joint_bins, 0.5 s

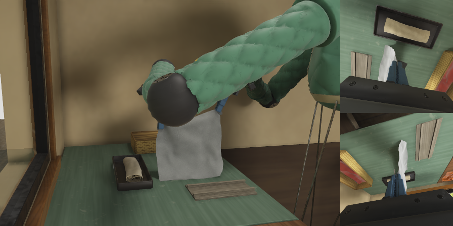R joints 38 34 -63 140 36 -98 44, 497 -1 254, 33 26 -91, -62 79 0, 2. L joints 54 42 -68 113 61 -97 -77, 678 146 197, 4 3 -100, 62 -78 0, 3. Torso joints 824. Base. Camera 141 1219 467, 41 -89 -18, -91 -42 1

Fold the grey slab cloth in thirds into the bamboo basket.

128 135 133 126 134 134 122 8 131 120 126 121 125 126 129 9 128 128 128 128
